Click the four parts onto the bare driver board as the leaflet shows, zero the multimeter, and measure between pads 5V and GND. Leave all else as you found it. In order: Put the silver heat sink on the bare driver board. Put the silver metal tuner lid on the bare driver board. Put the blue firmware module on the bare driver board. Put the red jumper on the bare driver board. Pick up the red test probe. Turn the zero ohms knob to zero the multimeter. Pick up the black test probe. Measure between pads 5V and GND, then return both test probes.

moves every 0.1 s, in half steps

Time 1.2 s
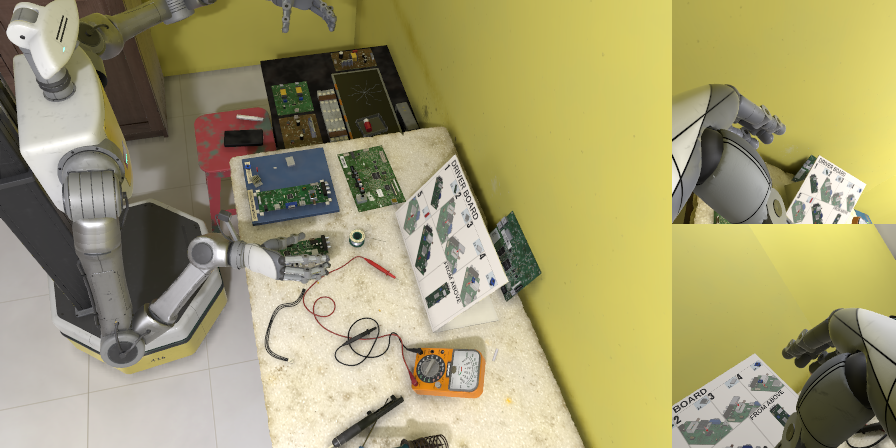C557 R494778414589518542546464419104t509490633i525612635m507613635r489613631e380835380 L489737553527517405404495472104t509510633i525388635m507387635r489387631e385775623

R498498500 L498498500
R498496500 L498494500
R498488500e502490500 L498488500e502490498
R498476500e500478502 L498478498e502480498
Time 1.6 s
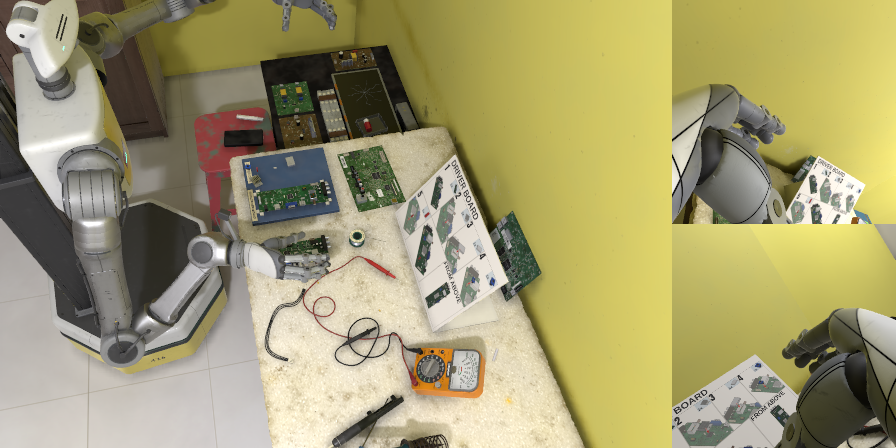C557 R494776414589518542546464419104t509490633i525612635m507613635r489613631e381834380 L489735553527517405404495472104t509510633i525388635m507387635r489387631e385774623

R498466500e500468502 L496466498e500470498
R498460500e502462500 L496458500e502462498
R498450498e508458499 L498450500e504454500
R498448498e510458497 L498448500e504454500
